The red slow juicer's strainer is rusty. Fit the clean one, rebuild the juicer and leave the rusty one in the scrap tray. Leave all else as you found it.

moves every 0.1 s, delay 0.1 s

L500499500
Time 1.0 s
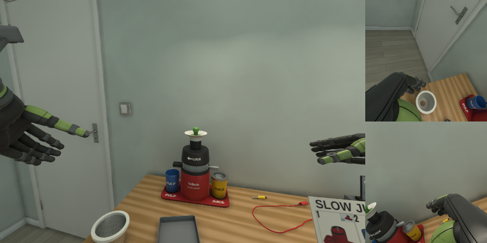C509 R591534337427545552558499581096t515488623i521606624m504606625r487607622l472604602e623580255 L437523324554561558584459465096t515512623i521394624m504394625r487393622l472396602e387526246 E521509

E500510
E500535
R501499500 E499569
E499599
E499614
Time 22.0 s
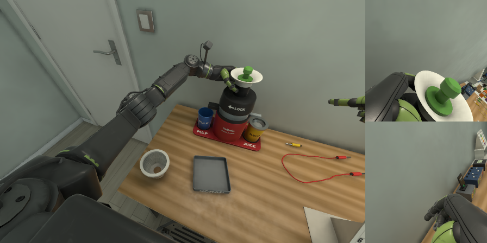C547 R613559323503557582600500496033t515512624i515576625m506544574r490540566l479539559e634545229 L561578374567534434430500429080t515501624i524406626m506406625r490460566l479461560e468572328 E521547

Rt500502500i500501500m500500501 L498499499
hold
hold
R498498499
hold
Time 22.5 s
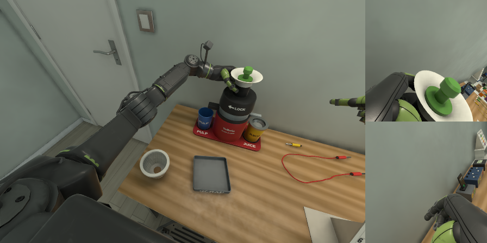C547 R613559323503557582600500496031t515515624i515579625m506544575r490540566l479539559e634545229 L561578374567534434430500429080t515501624i524406626m506406625r490460566l479461560e468572328 E521547

R497498499
hold
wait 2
Lt500494500i500504500m500505500
hold
Lt500494500i500504500m500505500
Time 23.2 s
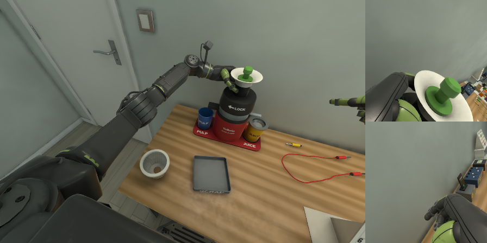C547 R612558323503557582600500496032t515515624i515579625m506544575r490540566l479539559e634545229 L561578374567534434430500429078t515500624i524407626m506407625r490460566l479461560e468572328 E521547

Lt500494500i500504500m500505500
Lt500494500i500504500m500505500
Lt500495500i500504500m500505500
Lt500495500i500504500m501505500
Lt500495500i500504500m501505500
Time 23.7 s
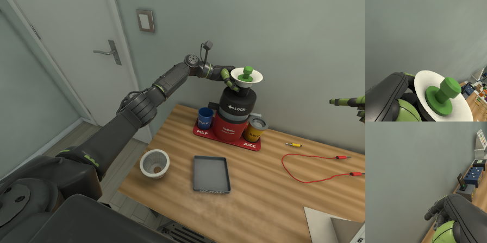C547 R612558323503557582600500496032t515515624i515579625m506544575r490540566l479539559e634545229 L561578374567534434430500429061t515490624i524413626m506415625r490460566l479461560e468572328 E521547

Lt500501500i500505500m500505500
Li500505500m500500499
Li500505500
Lt500494500i500502500m500503499
Lt501481498i499507499m500509499r500499498l500499498
Lt501471495i499513498m500514497r500500497l500500497
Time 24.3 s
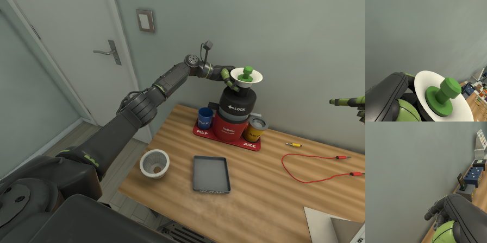C547 R612558323503557582600500496032t515515624i515579625m506544575r490540566l479539559e634545229 L561578374567534434430500429056t515489624i524419626m506418625r490460566l479461560e468572328 E521547

Lt502469494i499515498m499515497
Lt502469494i499516498m499517497r500500497l501500497
Lr500500497
Lt502469493m500517496l501499498
Lr500500497l500500498
